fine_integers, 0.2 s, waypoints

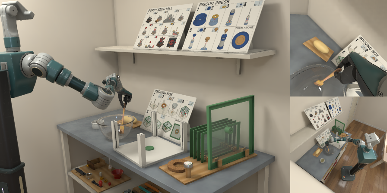R 609 -336 198, -1 2 -100, 95 -32 -1, 0, tips 16 39 124, 17 54 125, 7 45 63, -10 43 56, -22 41 51. Base. Camera -1130 -1194 710, 90 37 -23, 36 -93 -5
60852,-33630,19792,-25338,-18265,-36,0,1569,3861,12360,1683,5429,12508,654,4497,6276,-998,4313,5585,-2162,4137,5128,0,0,0

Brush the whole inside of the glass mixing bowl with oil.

61087,-33754,20291,-26434,-18924,-1579,36,1705,4953,11966,1833,4396,12114,651,4441,6305,-1029,4258,5597,-2088,4051,5202,0,0,-1
